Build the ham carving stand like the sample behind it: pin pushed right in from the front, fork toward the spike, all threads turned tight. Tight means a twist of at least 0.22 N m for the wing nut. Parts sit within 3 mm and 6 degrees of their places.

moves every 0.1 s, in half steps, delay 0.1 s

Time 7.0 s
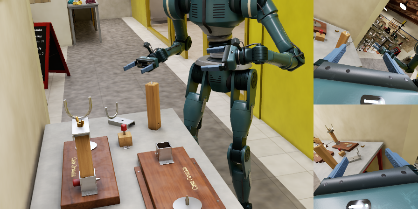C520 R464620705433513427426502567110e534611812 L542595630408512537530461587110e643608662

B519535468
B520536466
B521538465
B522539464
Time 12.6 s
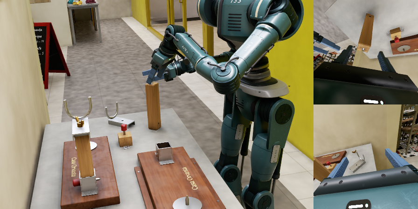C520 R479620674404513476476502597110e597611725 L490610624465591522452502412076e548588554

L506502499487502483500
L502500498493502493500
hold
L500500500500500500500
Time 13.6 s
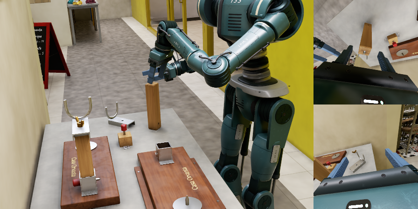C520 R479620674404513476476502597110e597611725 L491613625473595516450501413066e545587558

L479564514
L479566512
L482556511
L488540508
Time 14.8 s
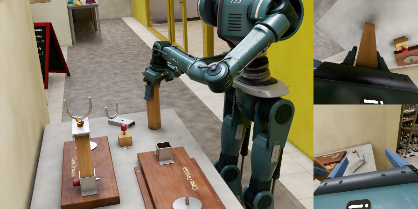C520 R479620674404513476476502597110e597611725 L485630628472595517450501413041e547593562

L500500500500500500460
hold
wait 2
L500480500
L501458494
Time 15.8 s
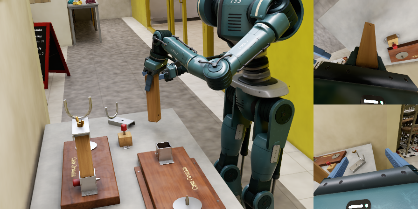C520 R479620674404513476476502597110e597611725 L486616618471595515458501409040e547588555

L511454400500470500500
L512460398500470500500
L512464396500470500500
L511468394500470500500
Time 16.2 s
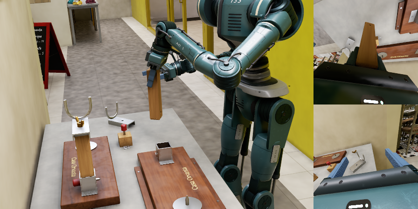C520 R479620674404513476476502597110e597611725 L488607597469595508479502402040e553584543

L511472394500470500500
L513476392498470500500
L513480391498470500500
L513484392500470500500
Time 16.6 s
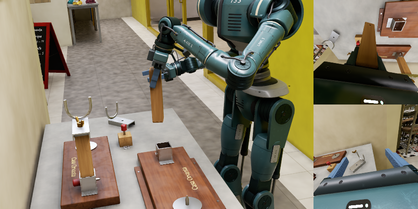C520 R479620674404513476476502597110e597611725 L491602575468595501500501400040e562582532

L513488391500470500500
L513494391500472500500
L512506398500480500500
L511514411498488500500
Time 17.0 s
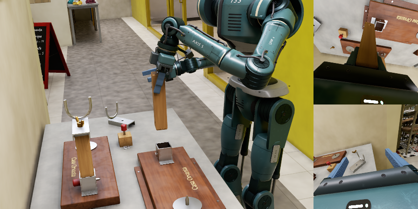C520 R479620674404513476476502597110e597611725 L494602550468595495520502402040e573579525

L507522442498494500500
L503526472
L499520494
L500512500
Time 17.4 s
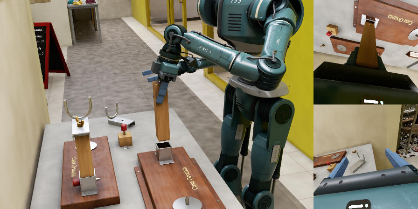C520 R479620674404513476476502597110e597611725 L495606544468595494521501402040e578580523

hold
hold
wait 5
L500508498
L501518496500498500500
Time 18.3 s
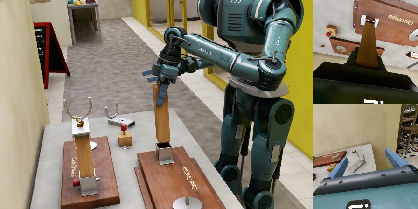C520 R479620674404513476476502597110e597611725 L495608544468595494521501402040e578581523

L501522496
L500520500
L500522500
L500528500
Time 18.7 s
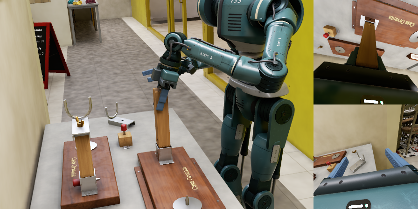C520 R479620674404513476476502597110e597611725 L495612544468595493522501403040e579582523

L500538500
L502544500e512510500
L502538500
L502528500
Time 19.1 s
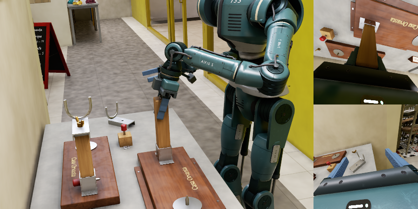C520 R479620674404513476476502597110e597612725 L495620544468595493522501403040e582585524

L500518500
L500510502
L500504502
hold
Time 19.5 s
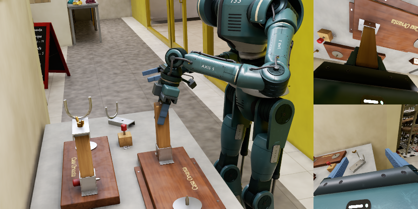C520 R479620674404513476476502597110e597611725 L495623544468595493522500403040e582586524

hold
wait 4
L500502500502500500520
hold
hold
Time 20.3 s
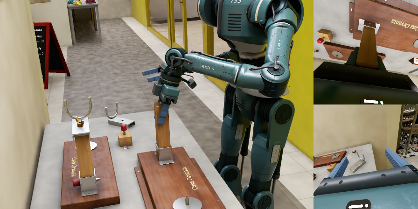C520 R479620674404513476476502597110e597612725 L495623544468595493522501402049e582586524

hold
hold
hold
hold
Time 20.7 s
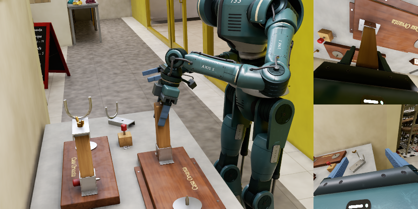C520 R479620674404513476476502597110e597612725 L495623544468595494522501403060e582586524

hold
L506482501
L514460503
L520440504
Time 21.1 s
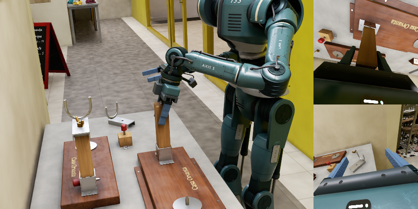C520 R479620674404513476476502597110e597612725 L496618544468595494522501403060e582584523

L523432507
L522422510500502500500
L516424521500504500500
L492446551500510500500
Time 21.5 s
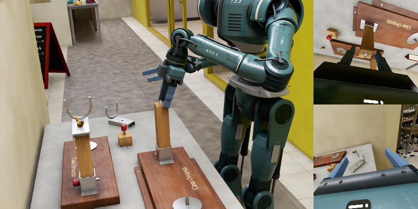C520 R479620674404513476476502597110e597612725 L500604546468594494521501402060e582580521

L466476579502518502488
L448510590501522504500
L440534586501522504500
L438548580501520504500
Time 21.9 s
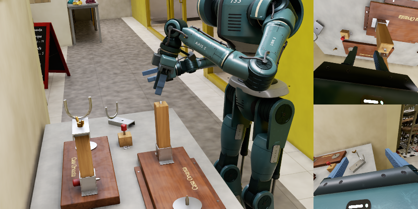C520 R479620674404513476476502597110e597612725 L491604564465594500507502400048e569582528

L438554576499520506500
L439562574499522506500
L438566569501522506500e463520544
L439570563501522506500
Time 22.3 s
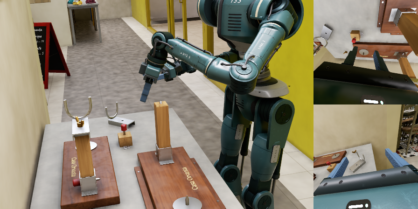C520 R479620674404513476476502597110e597612725 L478617579463593505492502400048e560587538

L439570560500520508500
L443574552501516506500
L449574541499512506500
L462562525
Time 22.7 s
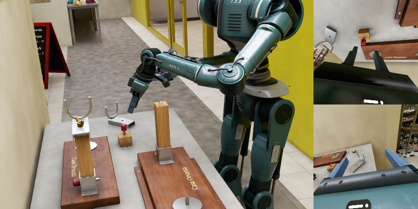C520 R479620674404513476476502597110e597612725 L466632590460591509480501402048e553591548

L477544512
L487524502502500500500
L494512499
L498504500
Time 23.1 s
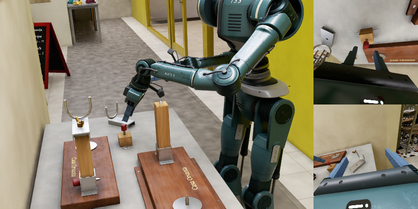C520 R479620674404513476476502597110e597612725 L463638592460591510479501402048e552593552

hold
hold
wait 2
L494516501498500502492
L485532501
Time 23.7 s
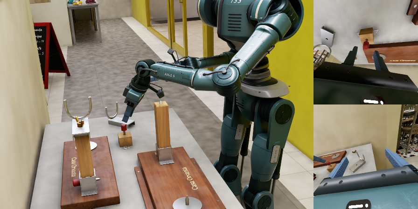C520 R479620674404513476476502597110e597612725 L463638592459591510479501402048e552593552

L481544504498502500500
L481544504
L487534506
L491518502
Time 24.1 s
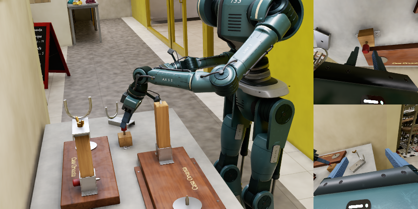C520 R479620674404513476476502597110e597612725 L459647592459591509478500402040e550594557

L496506499
hold
hold
L500500500500500500460
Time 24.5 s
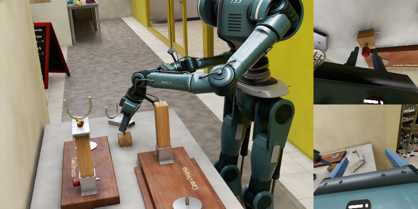C520 R479620674404513476476502597110e597612725 L459649593459591509478500402040e550594558

hold
hold
hold
hold
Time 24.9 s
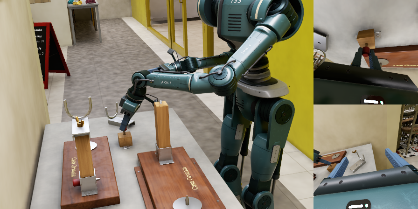C520 R479620674404513476476502597110e597612725 L459649593459591509478500402021e550594558

hold
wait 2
L500480500
L500458500
L498436500
